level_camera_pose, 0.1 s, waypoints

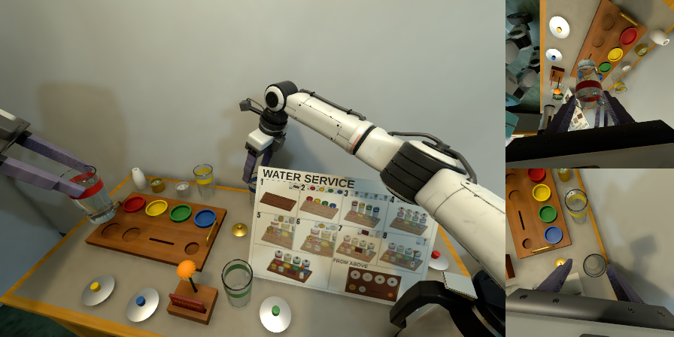R 10 417 526, -21 96 16, 61 0 79, 84. L -363 293 343, 60 78 19, -32 1 95, 67. Base. Head -14 38. Camera 588, 0 61 79, 100 0 0
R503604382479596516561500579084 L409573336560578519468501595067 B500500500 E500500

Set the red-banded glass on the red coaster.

R506606383480597516559499581084 L408575339558578524460501592057 E501500
